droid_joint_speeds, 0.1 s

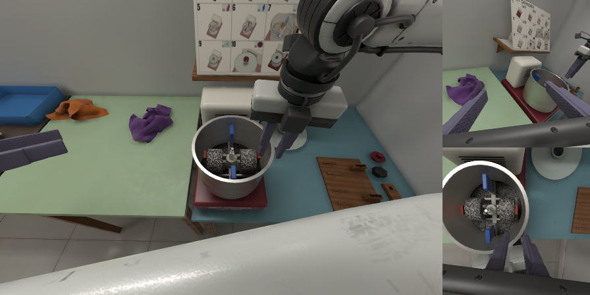R joints 108 48 -90 131 -74 92 103, 321 -165 287, 3 -1 -100, -34 -94 0, 29. L joints -19 49 43 125 -65 73 -16, 388 276 346, 51 -79 -34, -66 -62 42, 128. Torso joints 375. Base. Camera 141 -13 593, 56 -11 -82, -19 -98 0

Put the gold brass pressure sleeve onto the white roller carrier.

[0.08, 1.11, 0.03, 0.38, -0.10, 0.32, -0.28, 0.75, 0.00, 0.00, -0.01, -0.01, 0.00, 0.00, 0.00, 0.00, 0.000, 0.000, 0.000, 0.00]
